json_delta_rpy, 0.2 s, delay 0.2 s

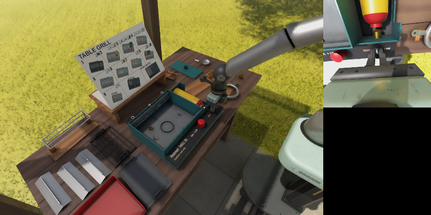R 482 199 96, 0 0 -100, 0 -100 0, 11. Base. Camera 259 778 775, 48 -46 -75, -74 -66 -7

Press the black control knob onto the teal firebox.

{"arm": {"position": {"x": -0.4, "y": 0.3, "z": -0.1}, "grip": 0.00}}
